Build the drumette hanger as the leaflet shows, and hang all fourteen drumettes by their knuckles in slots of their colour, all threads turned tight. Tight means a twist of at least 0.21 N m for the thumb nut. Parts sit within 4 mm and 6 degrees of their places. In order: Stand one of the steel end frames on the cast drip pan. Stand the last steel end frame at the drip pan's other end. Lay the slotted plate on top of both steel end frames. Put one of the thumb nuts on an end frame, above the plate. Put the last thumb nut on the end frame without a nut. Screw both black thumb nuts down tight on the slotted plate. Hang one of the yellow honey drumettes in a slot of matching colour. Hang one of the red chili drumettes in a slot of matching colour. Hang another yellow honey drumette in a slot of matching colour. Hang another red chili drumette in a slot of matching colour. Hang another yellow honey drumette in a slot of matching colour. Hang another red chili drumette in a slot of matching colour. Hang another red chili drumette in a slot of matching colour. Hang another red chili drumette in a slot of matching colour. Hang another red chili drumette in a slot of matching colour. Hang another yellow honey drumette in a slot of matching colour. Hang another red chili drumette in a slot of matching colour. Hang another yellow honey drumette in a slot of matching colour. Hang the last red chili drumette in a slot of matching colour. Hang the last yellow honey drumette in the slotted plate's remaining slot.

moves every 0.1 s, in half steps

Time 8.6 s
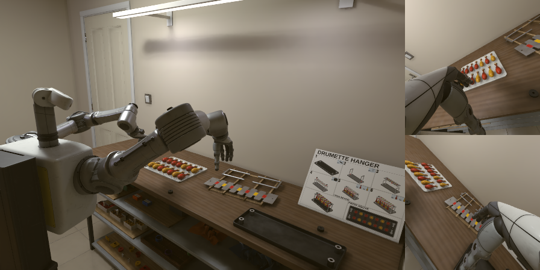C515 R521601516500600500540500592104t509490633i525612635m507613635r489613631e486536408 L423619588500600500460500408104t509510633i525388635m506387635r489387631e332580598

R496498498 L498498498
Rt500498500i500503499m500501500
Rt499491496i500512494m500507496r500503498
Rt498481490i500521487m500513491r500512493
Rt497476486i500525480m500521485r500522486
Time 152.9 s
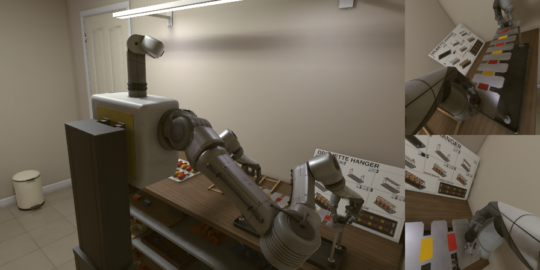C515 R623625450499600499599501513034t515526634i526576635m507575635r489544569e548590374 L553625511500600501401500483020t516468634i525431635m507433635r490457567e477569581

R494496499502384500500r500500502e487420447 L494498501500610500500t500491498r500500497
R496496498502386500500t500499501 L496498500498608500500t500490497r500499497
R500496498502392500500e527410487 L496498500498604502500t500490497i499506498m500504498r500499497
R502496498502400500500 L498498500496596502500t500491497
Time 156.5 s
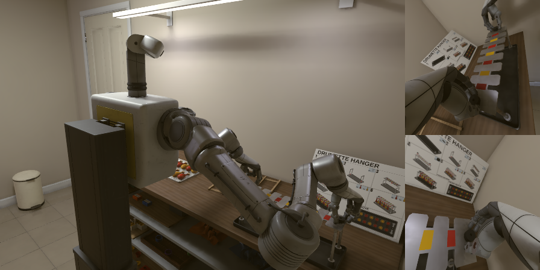C515 R623625450499600499592501539034t514525634i526576635m507575635r489543567e546588372 L553625511500600501400500507022t515469634i525431634m506431635r489456569e476567583

R496496498502386500500t500499500i499501500r500500505e504408457 L496498500498610500500t500494498i500502500m500503498r500500497
R500498498502390500500m500501500e524410482 L496498502498606502500t500493498i499503500m500504498r500500497
R500498498502398500500r500500502 L498498502498598502500t500492498i499503499m500505498r500500497
R500496498502410502500r500500501e540458520 L500496502496584500500t500493498r500499497
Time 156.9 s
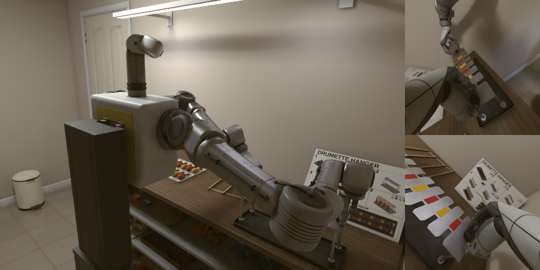C515 R623625450500600499541501591035t514525634i525576635m507576635r489543571e549570367 L553625511499600502431498572020t516468633i525431635m506431635r489456565e476547588

R498496498502422502500 L502496502496572500500t500491498i500504499m500506499r500499497e526460476
R496496500502426502500i501500501 L500496500498568500500t500491498r500499497e513544485
R494496503502418500500 L496496500500578500500t499492498r500499497
R494496503500402502500 L496496500498594502500t500492498
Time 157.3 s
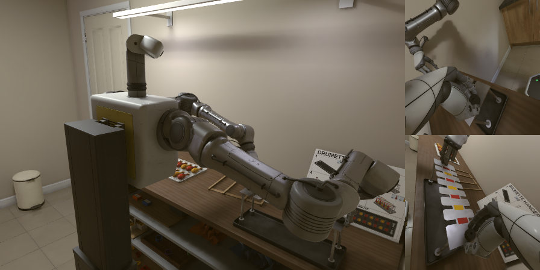C515 R623625450501600500485500599035t514525634i526576636m507576635r489543571e557569373 L553625511501600502477499597020t516468634i526432635m506432635r489455561e479549584

R496496500500390502500t501503500i500497500m500497500 L498496498498606502500t500496499i500502500m500503499r500499500
R500498500500384502500t501504500i500493499m500495500 L498498496498610502500t500501500i499500500m500501500r500501502
R498496500500412502500t501504500 L496496496500584502500i500499500m500499500
R494494501498456502500t501504500i500494500m500495500 L494496499500544502500t500501500
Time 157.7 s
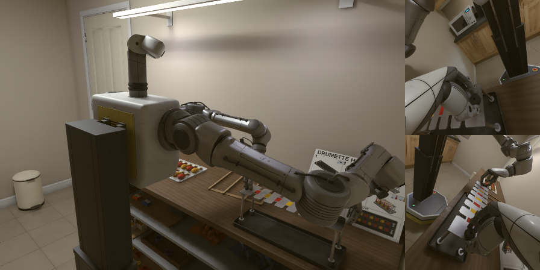C515 R623625450500600501426499568026t515529634i526572635m507572635r489543571e570572390 L554625511500600500540500592022t515469634i526429635m506431635r489456563e488558569

R492494499i499500500m500496500 Lt500501500i500500499m500498500
Rt500503500 Lt500502500i500499500m500498500
R494496499498528498500t500499500i500498499m499500500 L494498499502472500500t499505500i500496500m500495500e493496515
R498500498498574498500t500503499i500495499m500499499 L498500498502430500500i500497500m500496500e465486557
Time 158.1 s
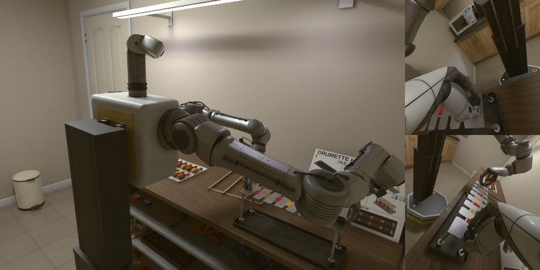C515 R623625450500600499435501576023t515530634i526570635m506569635r489543571e570571390 L553625511500600501530499595029t515472634i526427635m506427635r489456563e488558569

R498500498500604500500t500507498i500493499m500497499r500500497 L498498500500402500500i500498500m500496500r500500501
R494496499502612500500t500509498i499494499m500496499 L494496501500394498500i500498500m500497500r500501504e452456573
R496496498502604498500t501510498i499494499m500496499r500500497 L494496501498400496500r500501505e468422549
R498496498502590498500t501510498r500500497 L496498500498414496500r500501505
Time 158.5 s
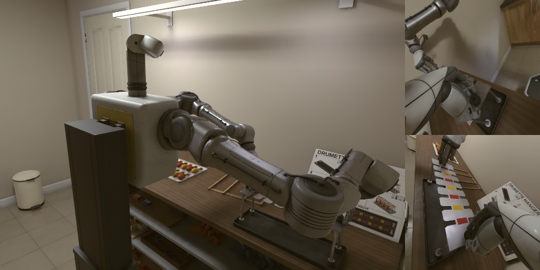C515 R623625450499600499503501600021t515532634i526569636m507568635r489543568e558567373 L553625511500600502460498592034t515474634i526425635m506424636r489457567e480547583

R498498498502580498500t501511497i499493498m500495498r500500497 L496498500498428498500r500500504e487448515
R496498500500578498500t501510497r500500497e463514467 L494502497498430498500t500498501i500502501m501503500r500500504e474540524
R496498500500588498500t501510497r500501497e456570482 L491500495498418498500t501496501i500504501m501505500e463616532
R496498502500598498500t501510497r500501497e458598498 L496498500498412496500i500505500m500505500
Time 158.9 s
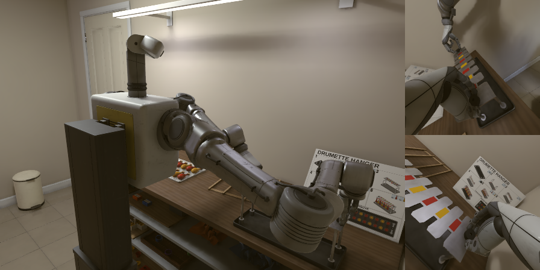C515 R623625450499600499551502586020t515531634i526568635m507567635r489544564e549570366 L553625511498600501424498565030t515473634i526426636m507426636r489457571e475550589

R496496500502608498500t501511498r500501497 L498498500498440496500t501495500i500506500m500506500
R498498500500614496500t501508498i499495499m500497499 L500498498500476496500t500497499i500503499m500501499
R498498500500618496500t500503500i500498500m500499500r500500501 L500498498t501493498i499504499m500503499r500500498
R498496502500612496500t500500499i500501500m500501500 Lt501489497i499506498m500504498r500500497
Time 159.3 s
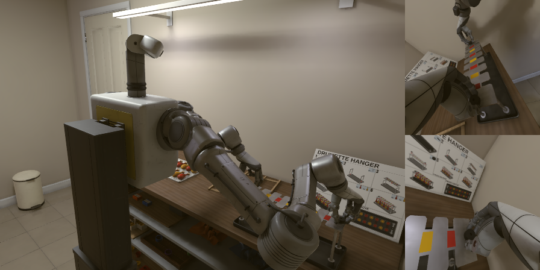C515 R623625449499600500599501514021t515530634i527568636m507567635r489544562e546588372 L553625511500600500409500542021t515469634i526431635m507431635r489457571e473560589

R498496504500572498500t500499500 Lt501488497m500505498r500500497
R498496504498530498500i500501500m500501500 Lt501489498m500504499r500500497
R498498500498506500500t500500499i500502500m500501500 Lt500490498r500500497
R496498498500494500500t500498500i500504500m500503500 Lt500490497r500500497
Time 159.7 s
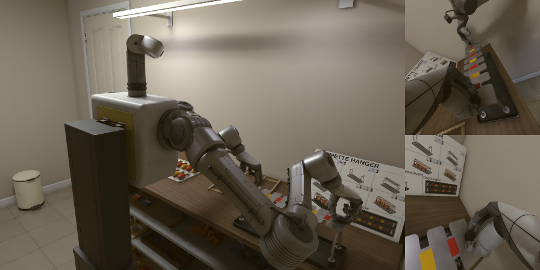C515 R623625450500600500600500492025t515528634i526570635m507569635r489544563e549594379 L553625511500600500409500542020t516468634i526431635m507432635r489457567e473560589

R496498498500456500500t499496500i500506500m500507500r500499503 Lt500490497i499506499r500500497
R498498498500416500500t499496500r500499505 Lt500490497r500499497
R498496498500394500500t500498500i499504500r500499506 Lt500490498r500499497
R496498498502390500500r500500505 Lt500490497r500499497
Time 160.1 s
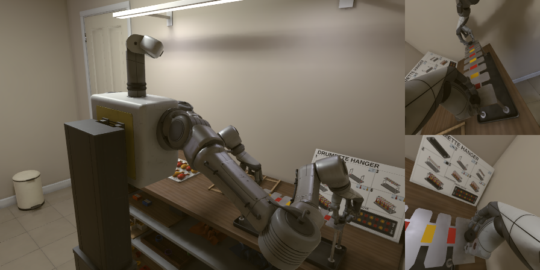C515 R623625450499600499592501540034t514525634i526575635m507575635r489543568e546585370 L553625511500600500409500542020t516468634i526432636m507432635r489456563e473560589

R498498498502390500500i499502500m500501500e513410471 Lt500490497
R498498498502390502500t500502500i500499500m500499500r500500502 Lt500489497r500499498
R498498500502390502500t501505500i500496500m500496500e546442520 Lt500489497
R498498500502398500500i501492500 Lt500489497r500498499
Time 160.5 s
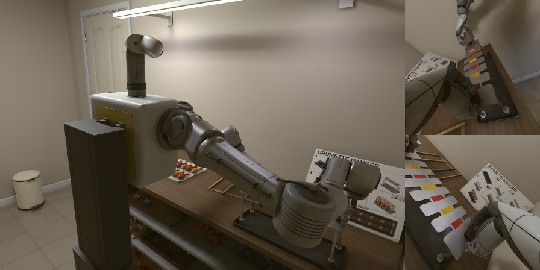C515 R623625450500600499529501596030t515528634i525574635m507573635r489543571e551568368 L553625511500600500409500542020t516468634i526432636m507432635r489455561e473560589

R496496502504432500500i501502500m500496500 Lt500490497
Rt500503500m500496500 Lt500490497
R494496499500494502500t500500501m500496500 Lt500489497
R496496498t500502500i499495500m500500499r500500499 Lt500489497i499505498
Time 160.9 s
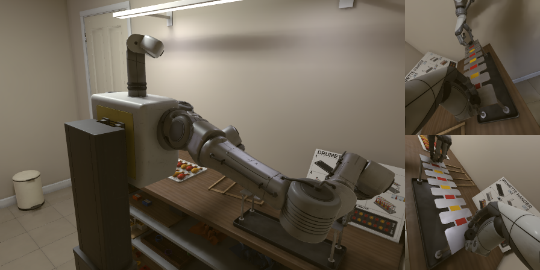C515 R623625450500600500508500600027t515530634i526577635m507569635r489543571e555568371 L553625511500600500409500542020t515468634i526432636m507432635r489453560e473560589

Rt500506499i499492500m500499499r500500497 Lt500489497
Rt500507498i499492499 Lt500486497i499506498m499504498
Rt501511497i499493499m500495499r500500497 Lt502477492i498511496m499509496r500500501
Rt501512497r500500497 Lt502471489i498514495m499512494
Rt501513496i499493498m500494498r500500497 Lt502471489i498515495
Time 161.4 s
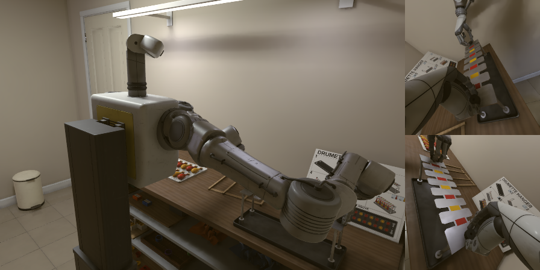C515 R623625450500600500508500600021t516532634i525570635m507568635r489543567e555568371 L553625511500600500409500542018t516467634i525432635m506433634r489453561e473560589

R496496500500504500500t501516495i499492498m499494498r500500497 L496498500500504500500t502471489i498516495m500512495r500500499
R496496500500528500500t501519494i499490497m499492497r500501497 L496498500500526500500t502471489
R496496500500552498500t501519494r500501497 L496498500500552502500t502471489
R496498498500566498500t502521493i498488497m500491497r500501497 L496498498500566502500t502471489
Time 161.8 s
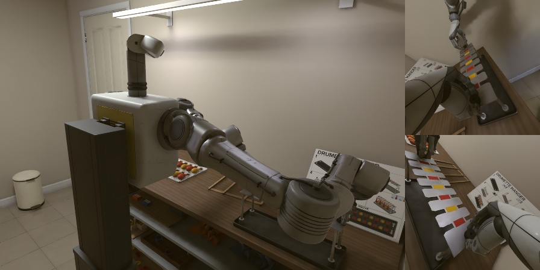C515 R623625450499600499526501596019t516533634i526570635m506567634r489544563e552567368 L553625511500600501418499558018t516467634i526432635m507433634r489453560e473554589

R496496500500564498500t502524491i498486496m500491496 L496498498500564500500t502471489
R496496500502542500500t502527490i498485495m500490496r500501498 L498498500500542498500t502471489
Rt502529489i498484495m500489495 Lt502471489
Rt503529489m500488495r500502499 Lt502471489
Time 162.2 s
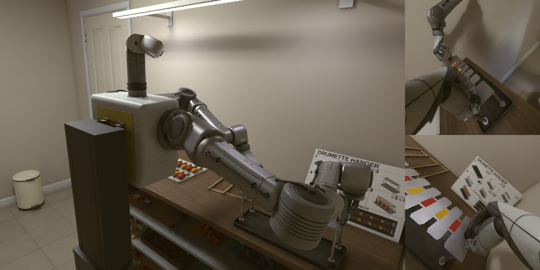C515 R623625450499600500554500584018t516533634i526569635m506566634r489545561e549568365 L553625511500600500440500580018t516467634i526432635m507434634r489453560e477544587

Rt503529489 L496498500t502471489
R498496502500504498500t503529488 L496498500500504500500t502471489
R498496500498526500500t503530488 L498498500500528502500t502471489e515500485
R498496498498552500500t503530488 L498498500500552502500t502471489
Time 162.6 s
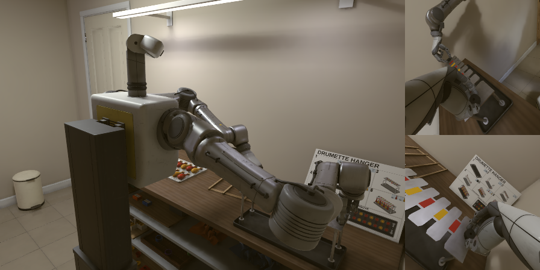C515 R623625450500600500560500580017t516533634i527568635m507566634r489547560e548569365 L553625511500600501445499584018t516466634i526432636m507433634r489453560e477543586

R498498500500566500500t503529488i496484494 L496498498500566500500t501472489
R496498500500564498500t503529488 L496498498500566500500t501472489
R496496502500542498500t503530488 L496498498500544500500t501472489
Rt503530488 Lt501472489
